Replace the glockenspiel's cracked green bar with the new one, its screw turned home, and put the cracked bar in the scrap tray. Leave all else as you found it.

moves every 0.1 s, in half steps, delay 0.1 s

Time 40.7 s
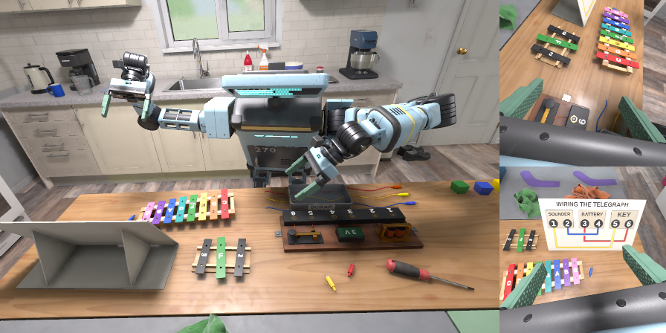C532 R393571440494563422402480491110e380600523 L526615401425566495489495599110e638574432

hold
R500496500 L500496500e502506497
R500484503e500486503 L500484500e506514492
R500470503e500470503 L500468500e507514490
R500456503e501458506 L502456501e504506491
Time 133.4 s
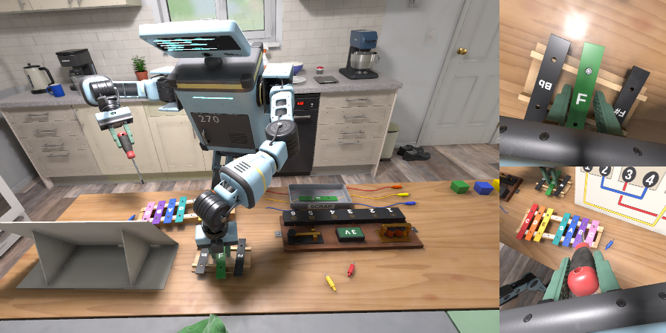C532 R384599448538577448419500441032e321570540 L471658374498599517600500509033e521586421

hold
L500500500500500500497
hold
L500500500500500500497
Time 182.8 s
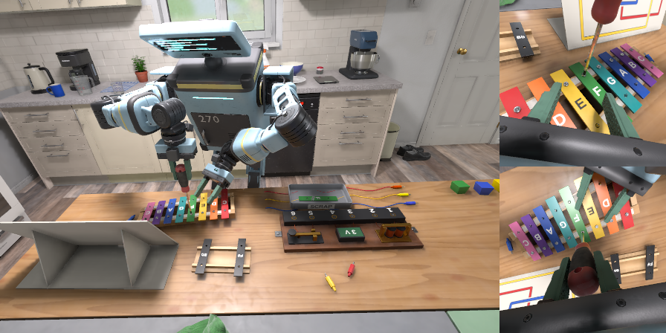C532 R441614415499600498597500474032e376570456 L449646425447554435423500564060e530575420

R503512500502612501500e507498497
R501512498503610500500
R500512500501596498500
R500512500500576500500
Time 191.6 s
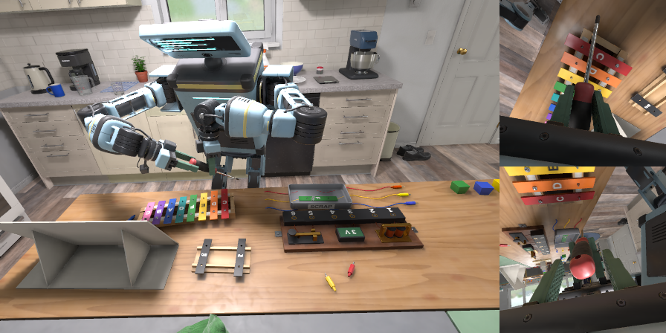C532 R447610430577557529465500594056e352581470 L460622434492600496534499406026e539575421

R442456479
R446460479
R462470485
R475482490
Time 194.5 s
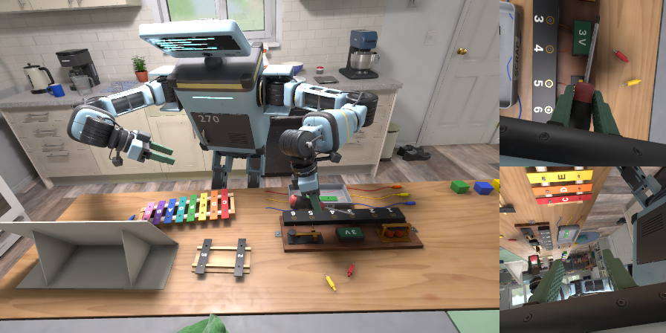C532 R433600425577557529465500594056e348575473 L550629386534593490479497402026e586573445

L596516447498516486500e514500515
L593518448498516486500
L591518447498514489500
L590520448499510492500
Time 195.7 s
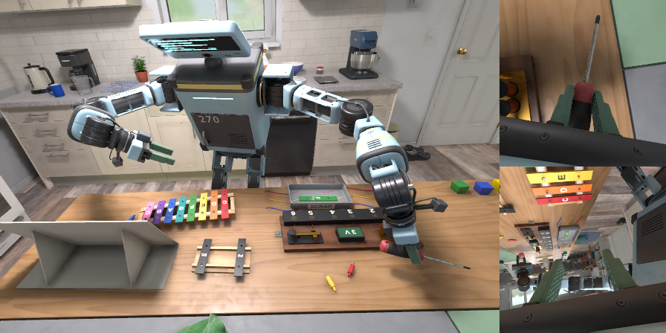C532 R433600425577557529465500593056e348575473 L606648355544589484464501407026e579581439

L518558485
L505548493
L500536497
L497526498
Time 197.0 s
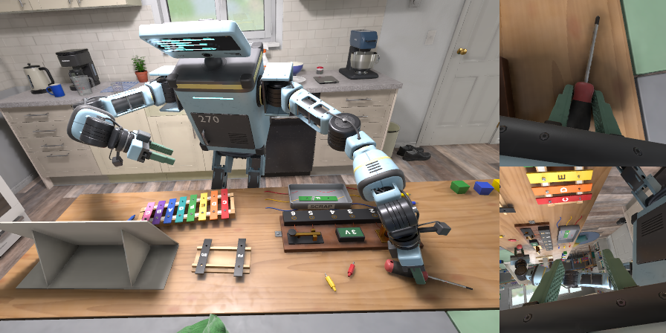C532 R433600425577557529465500593056e348575473 L608661353544588483464500407036e572589435

hold
L499498502
L499488502
L499474502
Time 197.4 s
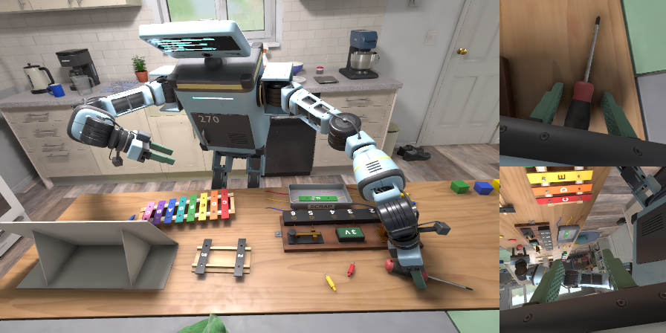C532 R433600425577557529464500593056e348575473 L608660354544588483464500407056e573588435

L494456501
L489438502
L484428506
L479426509
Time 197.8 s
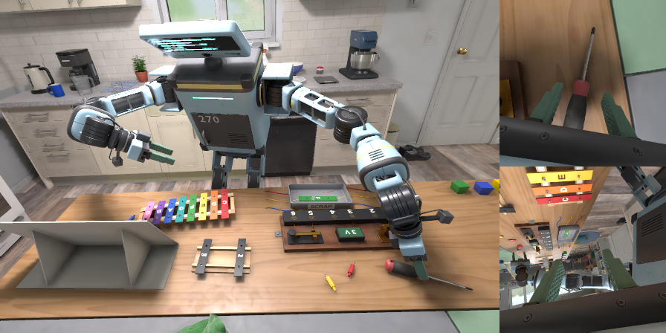C532 R433600425577557529464500593056e348575473 L606648354544588483464500407056e579582439

L476428510e523460516
L474432509
L473436510
L475444512
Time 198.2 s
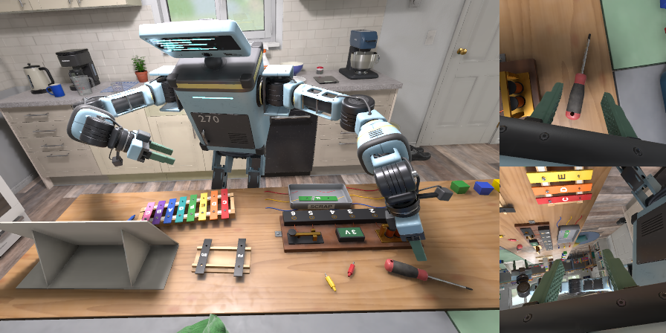C532 R433600425577557529464500593056e348575473 L601634356544588483464500407056e582576441

L480458508
L488474504
L494488501
hold
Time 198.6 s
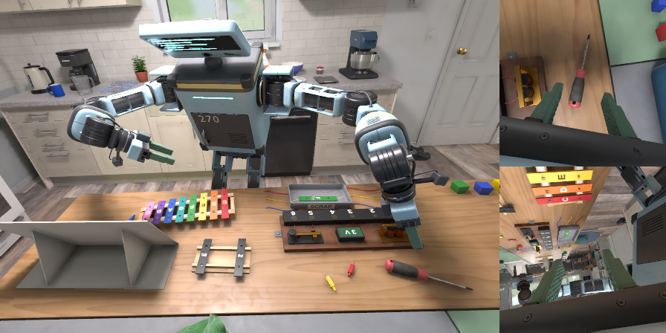C532 R433600425577557529465500593056e348575473 L597626358544588483464500407056e584572443

hold
hold
hold
hold
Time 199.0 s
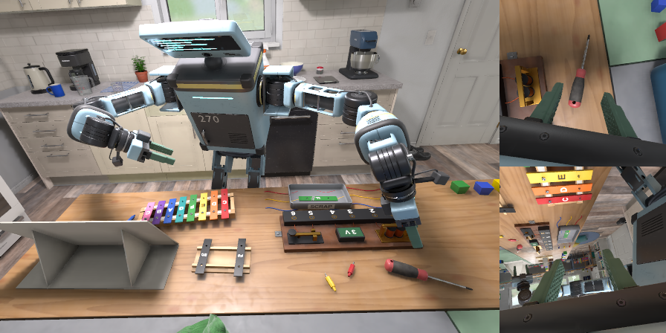C532 R433600425577557529464500593056e348575473 L597626358544588483464500407056e584572443

hold
hold
hold
hold
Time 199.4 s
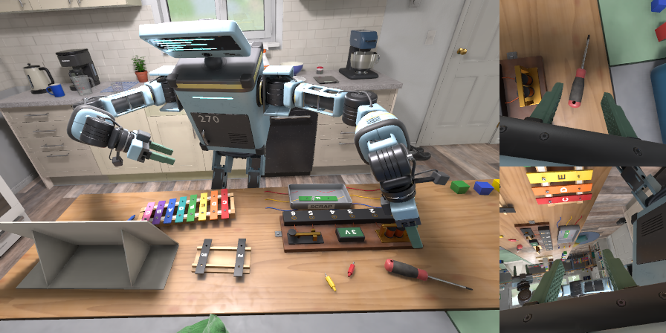C532 R433600425577557529464500593056e348575473 L597626357544588483464500407056e584572443

done
